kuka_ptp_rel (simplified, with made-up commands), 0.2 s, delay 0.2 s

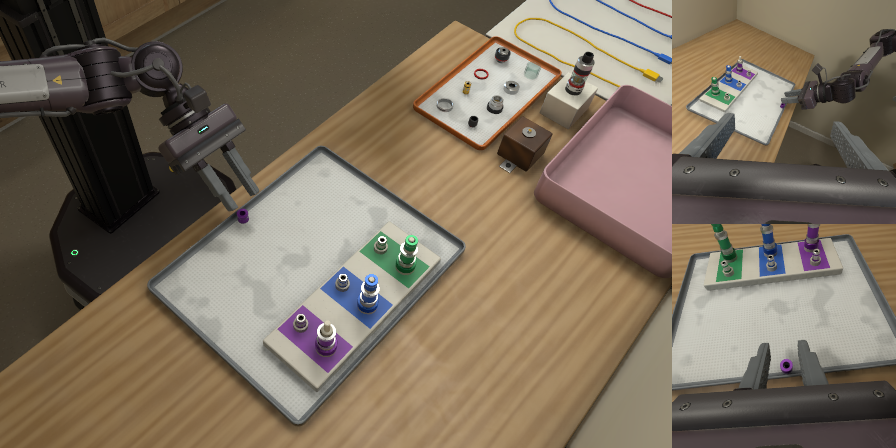R joints 40 47 -82 113 12 -70 -102, 524 -139 64, 75 -10 -65, -13 -99 0, 31. L joints 71 63 -60 89 -65 45 -124, 536 185 316, 7 -89 -45, -96 -18 21, 110. Torso joints 812. Camera 952 -529 790, -32 49 -81, 81 59 4

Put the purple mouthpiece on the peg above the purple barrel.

R: PTP_REL {A1 -0.08, A2 -0.04, A3 0.14, A4 -0.07, A5 -0.11, A6 0.03, A7 0.01}
L: PTP_REL {A1 0.05, A2 -0.08, A3 -0.05, A4 -0.12, A5 -0.05, A6 0.00, A7 -0.06}
